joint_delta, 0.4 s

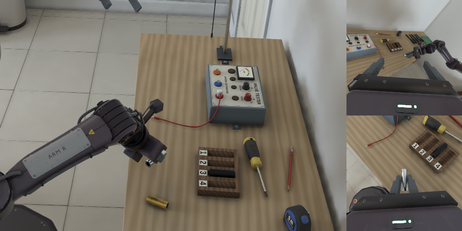R joints 41 45 -40 103 -69 -22 -110, 546 -125 72, 37 44 -81, 76 -65 0, 19. L joints 6 66 26 135 -66 15 -67, 442 177 325, 52 -73 -44, -61 -68 41, 110. Torso joints 684. Camera 544 -1195 1053, 3 78 -62, 100 0 5

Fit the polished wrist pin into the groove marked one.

R566405467432495364647481 L500500501500500500500500
